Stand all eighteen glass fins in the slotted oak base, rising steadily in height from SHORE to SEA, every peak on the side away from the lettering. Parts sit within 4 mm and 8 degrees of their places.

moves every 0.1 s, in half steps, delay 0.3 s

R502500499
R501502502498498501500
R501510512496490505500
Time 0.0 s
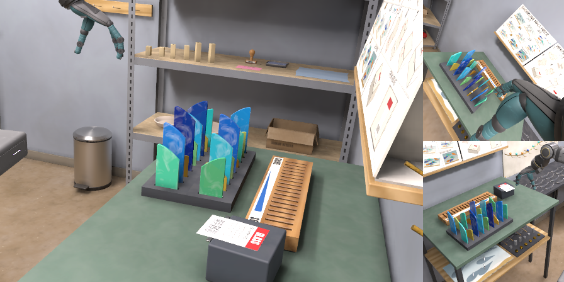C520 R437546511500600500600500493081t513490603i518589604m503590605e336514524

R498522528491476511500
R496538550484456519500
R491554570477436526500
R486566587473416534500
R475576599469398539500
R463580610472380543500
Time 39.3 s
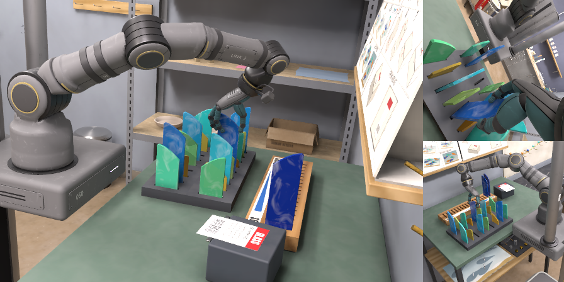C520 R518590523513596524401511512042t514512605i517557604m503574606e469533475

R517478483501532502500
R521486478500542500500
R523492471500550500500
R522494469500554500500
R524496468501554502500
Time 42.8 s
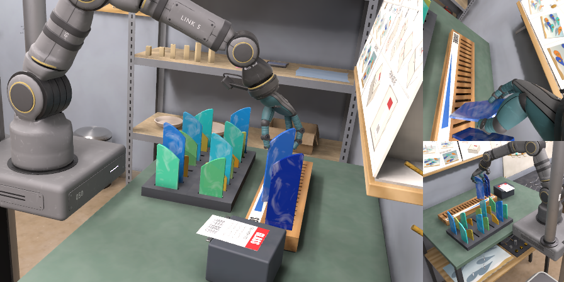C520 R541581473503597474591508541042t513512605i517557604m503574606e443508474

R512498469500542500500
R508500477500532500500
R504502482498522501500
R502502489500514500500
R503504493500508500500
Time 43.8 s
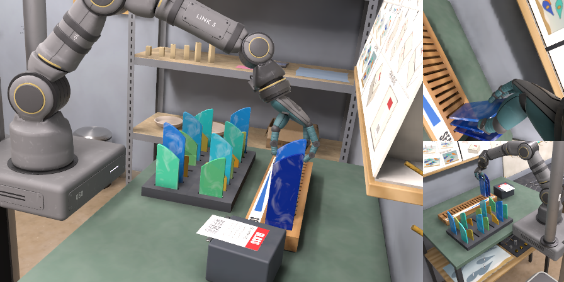C520 R545581462489596476599508487042t513512605i517557604m503574606e449511480

R499504498
R497508500
R497510500
R497510500
R499510498
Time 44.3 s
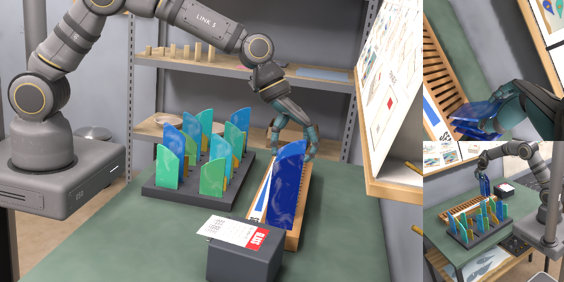C520 R545582462489596476599508487042t513512605i517557604m503574606e449511481

R499510498
R500510497
R499510498
R499510498
R500510500
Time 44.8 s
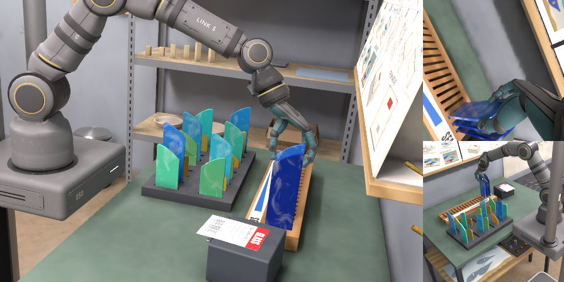C520 R545584462489596476599508487042t513512605i517557604m503574606e450511481

R500510500
R500510500
R499510498
R499510498
R500510497
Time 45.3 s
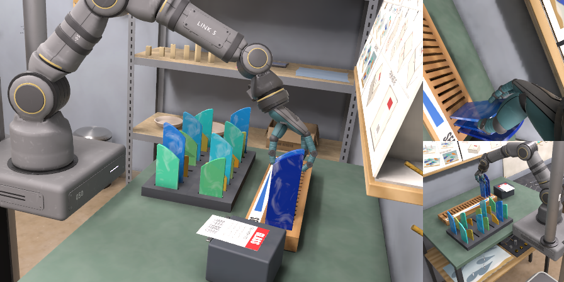C520 R545587462489596476599508487042t513512605i517557604m503574606e451512481

hold
hold
R499502498
hold
hold
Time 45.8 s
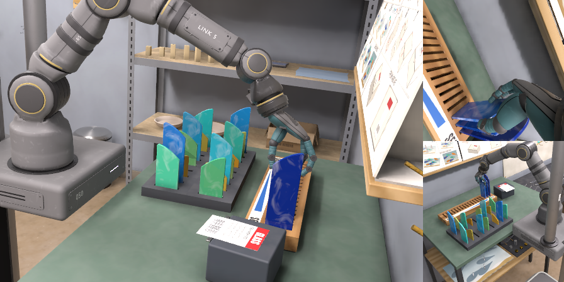C520 R545589462489596476599508487042t513512605i517557604m503574606e451513481

Rt500511498m501488498
Rt500504500m500496500
Rt500499500i500501500m500501500
Rt500499500i500502500m500501500
Rt500499500i500503500m500502500
Rt500498500i500503500m500502500
Rt500493500i500508501m500506500
Rt500490500i500516502m500509500
Rt500492500i500515501m500506500
Rt500496500i500510500m500501500
R502498499t500496500i500507500m500500499
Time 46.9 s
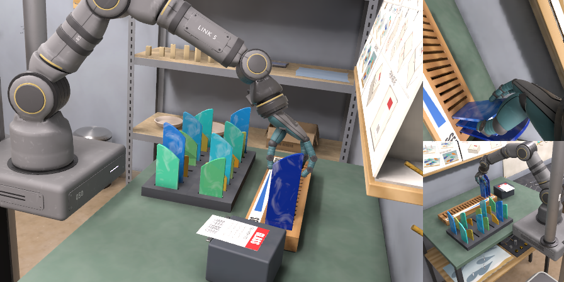C520 R545589462489596476599508487050t513507605i517562604m503579606e451513481

R503490500500498500500t500496500i500506500
R505482506500496500500m500500499
R506476525500490500500m500499500
R502476548500480500500i500501500
R485478558502468499500
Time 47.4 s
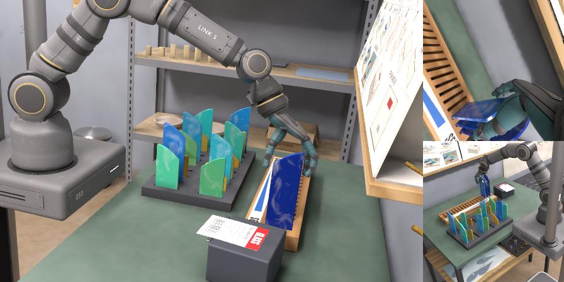C520 R545589462489596476599508488071t512498605i518580606m503584605e451513481

R464482556504460499500
R444486545507452500500
R434488538509448499500
R431490530509446499500
R435490527510444500500
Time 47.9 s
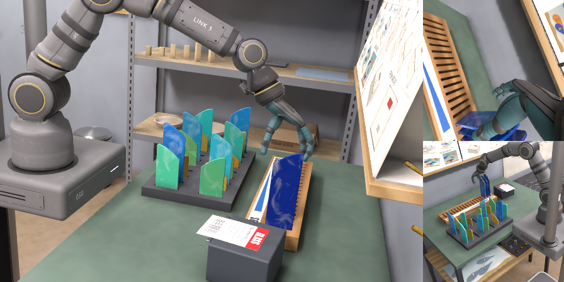C520 R543584472494597475600508505074t512496605i518583606m503583605e447509481

R443492524510444503500
R450492523510442503500
R455492523510442503500
R456492524510442503500
R456492521511444505500
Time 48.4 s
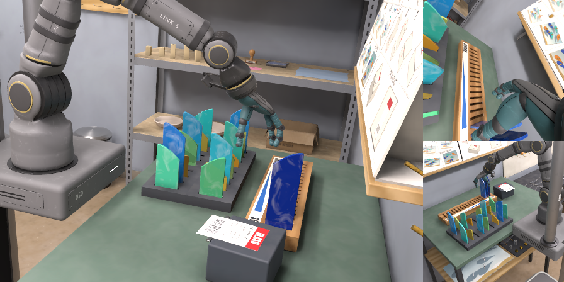C520 R529582479503598480589506545074t512496605i518583606m503583605e434504476

R458492520509444506500
R457492519509444506500
R458492520507442507500
R458492518507442507500
R460492516505444506500
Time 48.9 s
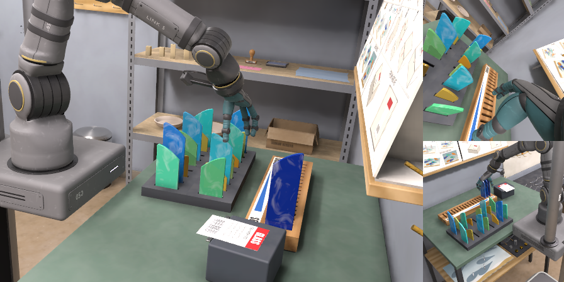C520 R520581484507599488565504576074t512496605i518583606m503583605e430503473

R460492516505444506500
R460492516505444506500
R460494516503444508500
R463494517502444506500
R463492517502444506500
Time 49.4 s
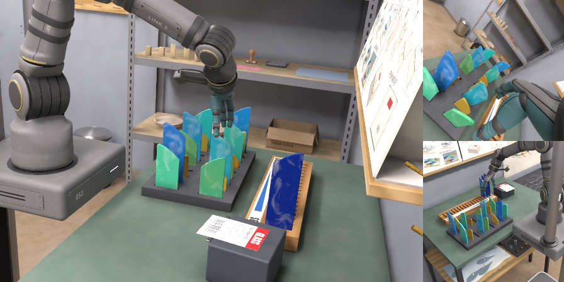C520 R510579489507600496522503597074t512496605i518583606m503583605e431504471

R466492517502444506500
R467494516501442504500
R469494515501442504500
R469496515500444503500
R469496515500444503500
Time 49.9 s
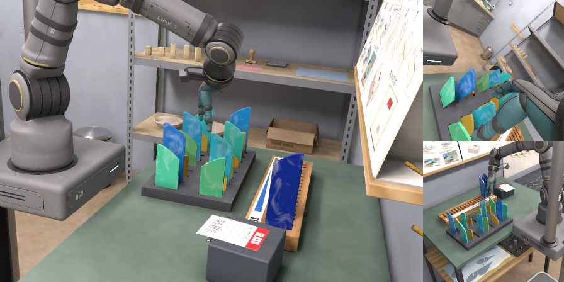C520 R502577493504600500483501599074t512496605i518583606m503583605e434505469

R471498514500444503500
R472498513500444503500
R475498513498444501500
R475500513498444501500
R477502512498442501500
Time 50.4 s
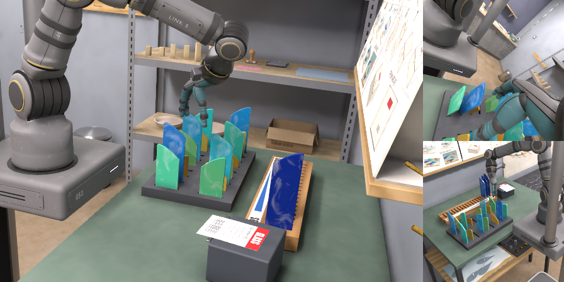C520 R494576496501600501439500579074t512496605i518583606m503583605e438507469

R477504512498444501500
R478506511500444500500
R478508511500448500500
R481512508500454500500
R485514506500462500500
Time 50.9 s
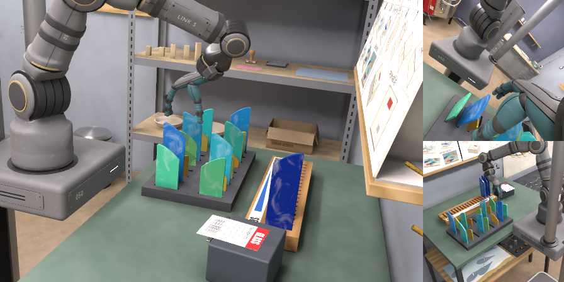C520 R489577499500600500411500546074t512496605i518583606m503583605e441508470

R490516503500474500500
R494514502501484502500
R497510500
hold
hold
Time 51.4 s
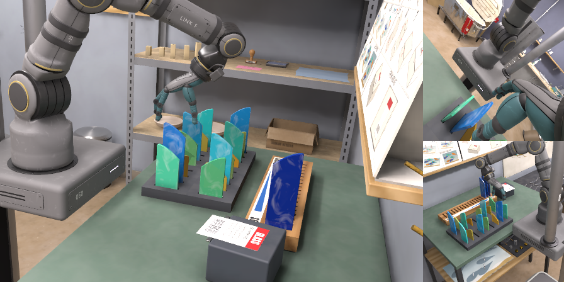C520 R485580501501600500401501514074t512496605i518583606m503583605e443508472

hold
R500506500
R500516500
R502534499
R502546499499502498500
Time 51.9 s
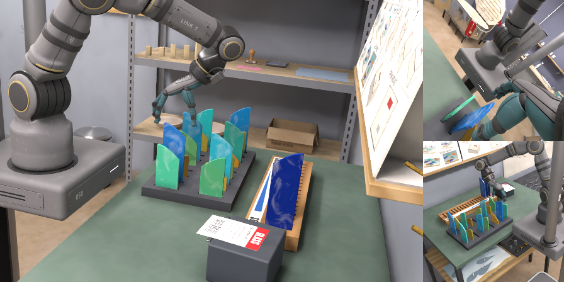C520 R484581501500600500401500511074t512496605i518583606m503583605e443509471

R502548499
R500540500t500502500i500498500m500497500
R499526498500500500500t500505500i500496500m500495500
R500514497m500495500
Rt500504500i500497500m500496500
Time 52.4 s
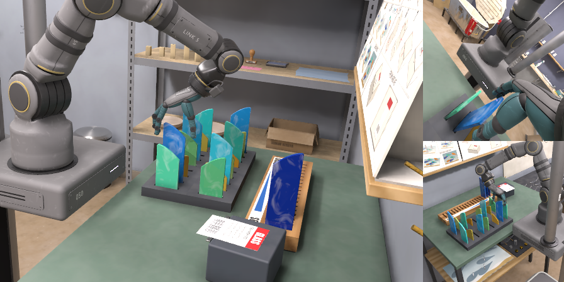C520 R484588502500600500401500512074t512496605i518583606m503583605e446510470

Ri500499500m500499500
Rt500508500i500495500m500497500
R499500498t500504500i500497500m500495500
Rt500508500i500492500m500490500
Rt500509500i500490500m500489500
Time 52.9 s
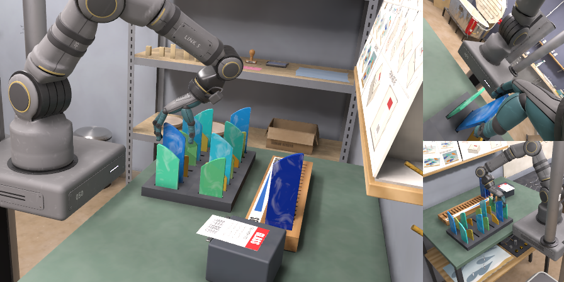C520 R485592502500600500401500512063t513502605i517578606m503577605e448512470

Rt500499500i500494500m501500500
Rt500505500i500501500m500499500
Rt500511499i500499500m500497499
Rt501516498i500496499m500494499
Rm500493499
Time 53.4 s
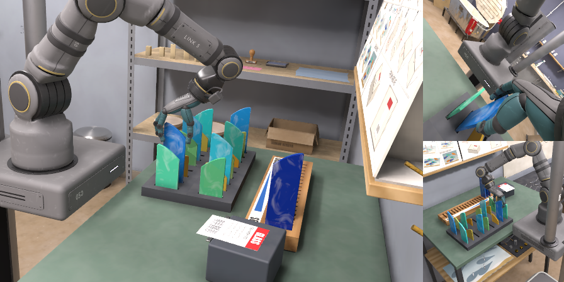C520 R484592502500600500401500512050t513507605i517567606m503572606e448512470

Rt500515498i500493499m501487498
Ri500494499m501485498
hold
Rt499515498m500485498
hold
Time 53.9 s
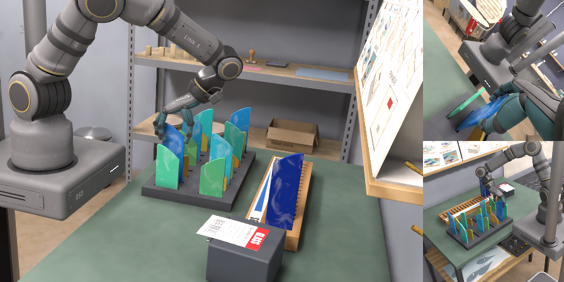C520 R484592502500600500401500512044t514512604i517562605m503575605e448512470

hold
R500490500
R500480500
R499468498
R500464497500502500500
R505466494500510500500
R511472492500520500500
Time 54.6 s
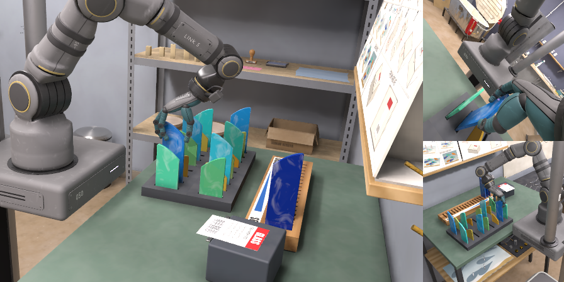C520 R484591502500600500401500512042t513512605i517559604m503574605e447511470

R518478484500532500500
R522486479500542500500
R526492474500550500500
R526494471500554500500
R523494466500556500500
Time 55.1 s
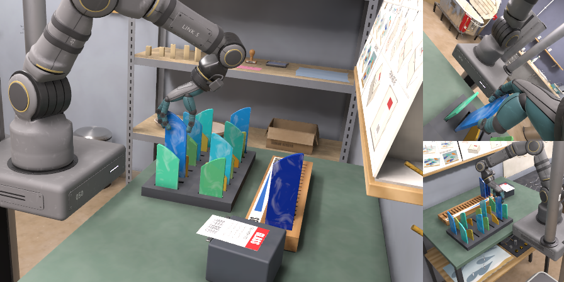C520 R486584501500600500402500522042t513512605i517559604m503574605e445510470

R520494463502556499500
R518494460502554499500t498515498m502485498
R519496457502554499500
R516496454500554500500
R515496452501556502500
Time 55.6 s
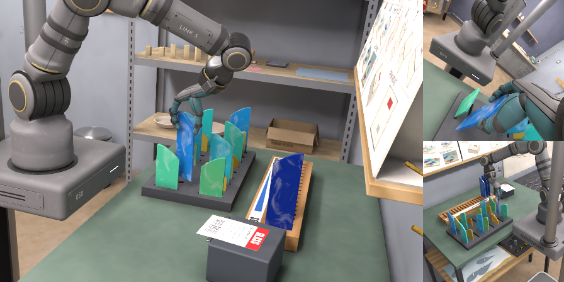C520 R491583495500600499417501555042t513512605i517559604m503574605e442509467

R513494453500556500500
R513494453500556500500
R515494455500554500500
R516494457502554499500
R519496462502554499500
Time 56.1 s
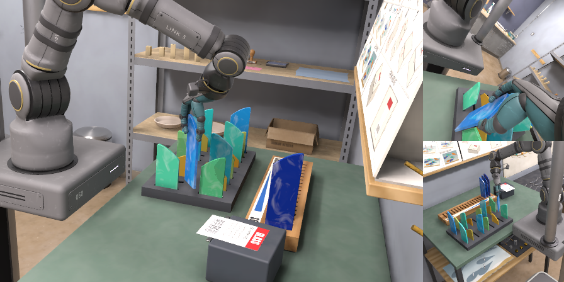C520 R495582485500600500451500587042t512512605i517559604m504574606e438508465

R523496464500556500500
R528496467500556500500
R532496472500556500500
R538496478502554499500t501515498m500485498
R543496484502554499500
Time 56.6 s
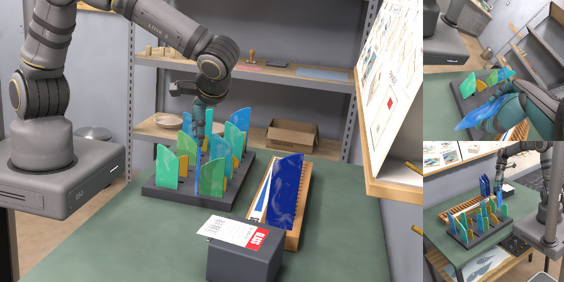C520 R499581477500600500487500599042t512512605i517559604m504574606e434506465

R549496489502554499500
R553496492499556498500
R555494495499556498500
R558494495499556498500
R559496497502554499500
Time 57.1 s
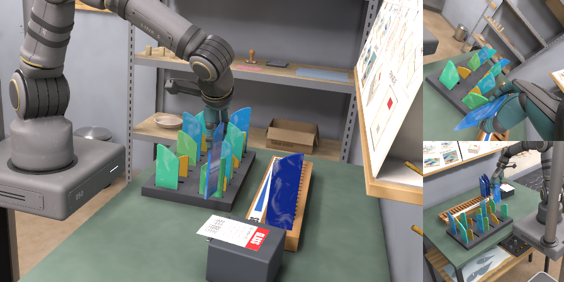C520 R508581472500600501533499594042t513512605i517559604m504574606e432505465

R559496497502554499500
R558496498500556497500
R556496496499556498500
R555496498499556498500
R555498495499554498500
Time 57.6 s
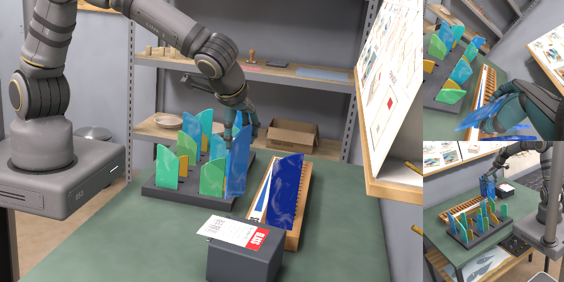C520 R521580471500600501569499572042t513512605i517559604m504574606e434505467

R554498493499554498500
R553498492499554498500
R552498490499556498500
R549500489499554498500
R545502490499548498500
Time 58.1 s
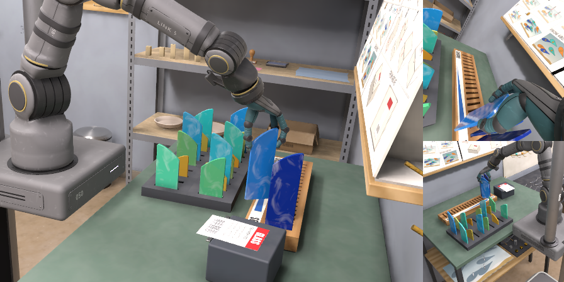C520 R533580470501600500593499537042t513512605i517559604m504574606e437506470

R537502490499542498500
R529506492499532498500
R520506493499524498500
R512508496
R508506497500508500500
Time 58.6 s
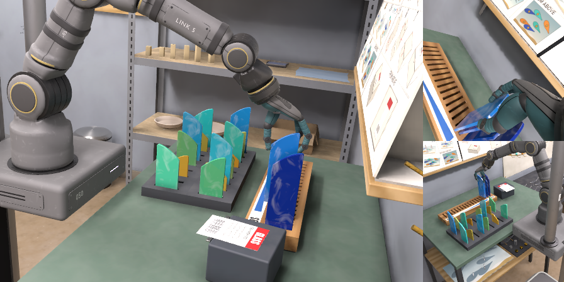C520 R543580468501600500600499502042t513512605i517559604m504574606e443508475

R503504498
hold
hold
hold
R499502498
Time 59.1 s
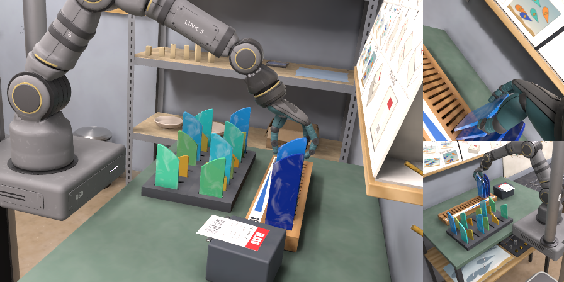C520 R547582467502600500599498487042t513512605i517559604m504574606e446509478

R499506498
R498508497
R498510497500498500500
R499510498
R499512498
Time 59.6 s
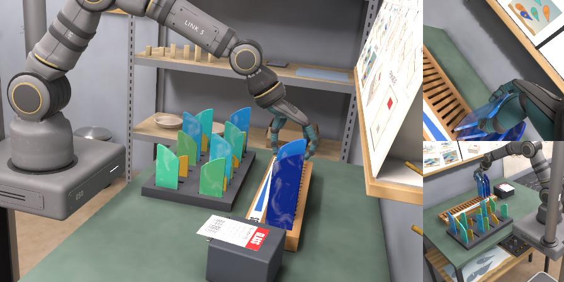C520 R547582467502600500599498487042t513512605i517559604m504574606e446509478

R499512498
R499512498
R502510499
R502510499
R499510498
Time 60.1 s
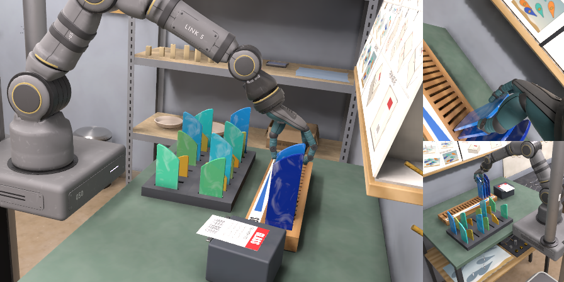C520 R546585467501600500599498488042t513512605i517559604m504574606e447510477

R499510498
R499510498
R500510500
R500510500
R499510498
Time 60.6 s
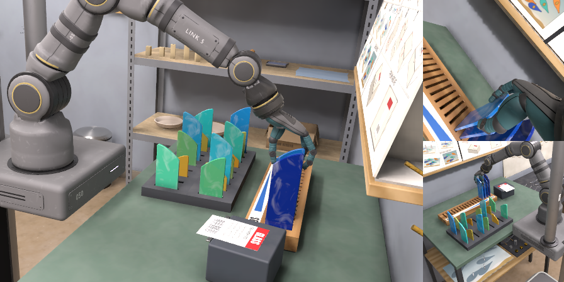C520 R546588467502600500599498488042t513512605i517559604m504574606e448510477

R499508498
hold
hold
Rt499511498m500488498
Rt500504500m500496500
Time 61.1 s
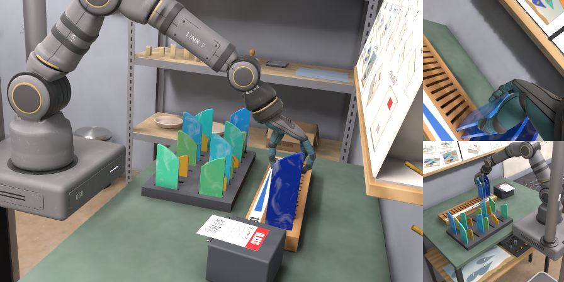C520 R546590467502600500599498488042t513512605i517559604m504574606e449511477

Rt500499500i500501500m500501500
Rt500499500i500502500m500501500
Rt500498500i500503500m500501500
Rt500497500i500503500m500502500
Rt500493500i500508501m500505500
Rt500490500i500515501m500509500
Ri500514501m500506500
Rm500502499
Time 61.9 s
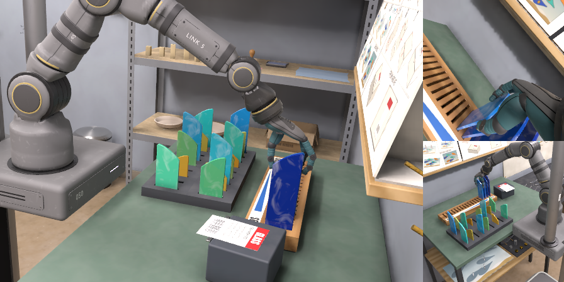C520 R546590467502600500599498488049t513509605i517562604m503578606e449511477

R502498499t499497500i500506500m500501499
R503492500t499496500i500506500
R506484505m501500500
R510480527m500498500
R511480553
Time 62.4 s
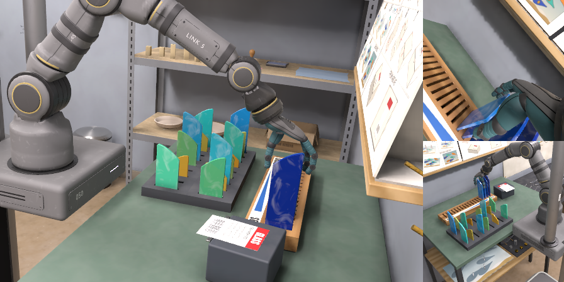C520 R546590467502600500599498488069t513499605i517578605m503584605e449511477

R509484587
R499486612
R485488627
R473490630500498500500
R466490631
